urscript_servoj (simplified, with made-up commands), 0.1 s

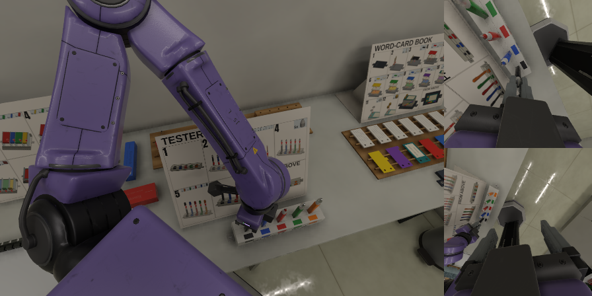R joints 170 39 42 112 -1 -108 80, 380 -188 416, 0 0 -100, 0 -100 0, 94. L joints 135 23 47 140 -59 -54 29, 288 87 129, 0 0 -100, -98 -18 0, 11. Torso joints 763. Base. Head 36 54. Camera 109 43 670, 47 35 -81, 59 -81 0
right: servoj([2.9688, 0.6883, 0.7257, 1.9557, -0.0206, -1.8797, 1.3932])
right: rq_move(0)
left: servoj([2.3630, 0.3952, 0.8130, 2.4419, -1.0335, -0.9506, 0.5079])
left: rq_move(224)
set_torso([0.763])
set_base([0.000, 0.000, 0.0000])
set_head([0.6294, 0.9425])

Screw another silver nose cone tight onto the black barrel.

right: servoj([2.9664, 0.6909, 0.7245, 1.9611, -0.0277, -1.8737, 1.3922])
left: servoj([2.2598, 0.4692, 0.8731, 2.4388, -1.0849, -1.0677, 0.0038])
left: rq_move(255)
set_torso([0.765])
set_base([0.000, 0.000, -0.0001])
set_head([0.6265, 0.9411])
